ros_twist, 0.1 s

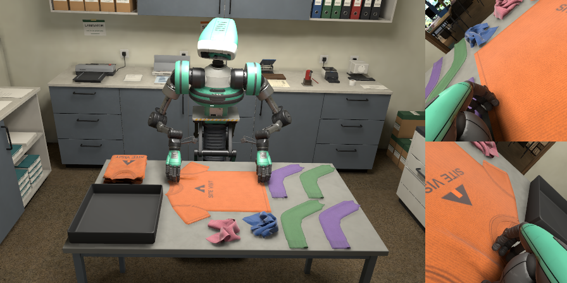R 457 -212 16, 0 0 -100, 100 0 0, 48, tips 15 15 125, 21 78 125, 4 77 125, -12 73 122, -28 75 109. L 450 217 19, 0 -1 -100, -100 0 0, 62, tips 15 -8 125, 21 -85 125, 4 -85 125, -12 -86 122, -27 -88 109. Base. Camera 2074 -109 1012, -90 4 -44, 3 100 3

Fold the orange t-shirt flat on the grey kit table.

right_twist: {linear: {x: -0.001, y: -0.003, z: -0.006}, angular: {x: 0.00, y: 0.00, z: 0.00}}
right_gripper: {position: 0.047}
right_thumb: {thumb_x: 0.000, thumb_y: 0.000, thumb_z: 0.000}
right_index: {index_x: 0.000, index_y: 0.000, index_z: 0.000}
right_middle: {middle_x: 0.000, middle_y: 0.000, middle_z: 0.000}
right_ring: {ring_x: 0.000, ring_y: 0.000, ring_z: 0.000}
right_little: {little_x: 0.000, little_y: 0.000, little_z: 0.000}
left_twist: {linear: {x: -0.001, y: 0.001, z: -0.009}, angular: {x: 0.00, y: 0.00, z: 0.00}}
left_gripper: {position: 0.062}
left_thumb: {thumb_x: 0.000, thumb_y: 0.000, thumb_z: 0.000}
left_index: {index_x: 0.000, index_y: 0.000, index_z: 0.000}
left_middle: {middle_x: 0.000, middle_y: 0.000, middle_z: 0.000}
left_ring: {ring_x: 0.000, ring_y: 0.000, ring_z: 0.000}
left_little: {little_x: 0.000, little_y: 0.000, little_z: 0.000}
cmd_vel: {linear: {x: 0.000, y: 0.000}, angular: {z: 0.00}}
